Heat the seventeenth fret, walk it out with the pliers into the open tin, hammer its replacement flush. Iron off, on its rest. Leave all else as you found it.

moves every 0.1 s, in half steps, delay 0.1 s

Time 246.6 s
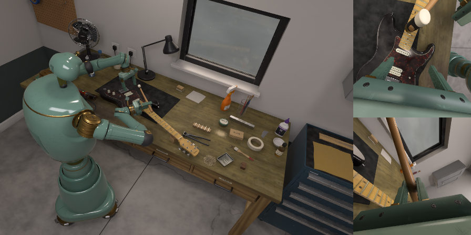C543 R486755550586495551510404474021e484750466 L444757589522597485442500418089e368735607

R524726465435502468500e482540496
R507578486477500489500e495514496
R487384514531498518500e513476495
R491390509519504516500
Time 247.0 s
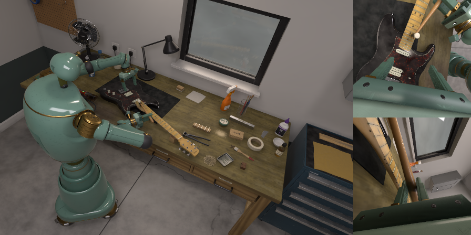C543 R489775547585496552499400494020e483754465 L445757589521597485442500419089e368735607

R508496493485508499500
R512536490478506494500
hold
R499500497
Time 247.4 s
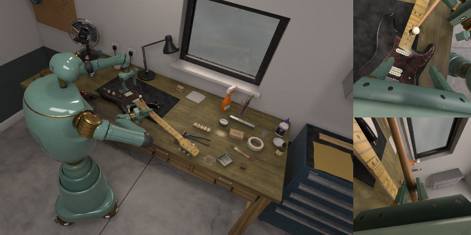C543 R490771547587500549501400498021e484752464 L445757589521597485442500418089e368735607

hold
R499494502504500502500
R497468510514504507500
R494440517526510511500e491508522
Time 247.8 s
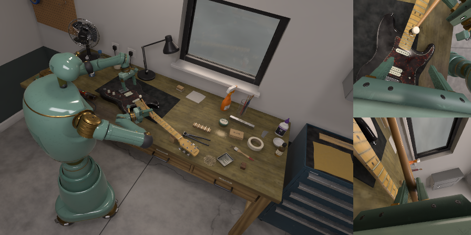C543 R490770547588500548502400496021e484752464 L445757589521597485442500418089e368735607

R492426521530512512500
R493450519522510509500
R503594490476506490500e484526501
R510704465439500475500e483534489
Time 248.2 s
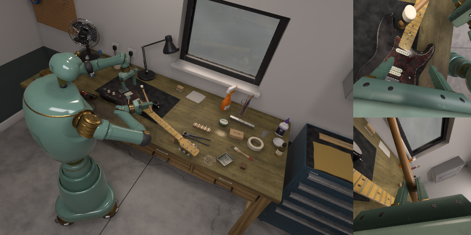C543 R489760551591499541508402481021e482755469 L445757589521597485442500418089e368735607

R503548488486498493500e499506493
R491352522546500520500e511478510
R495458506510500507500e504490502
R504646473456500481500e488524492
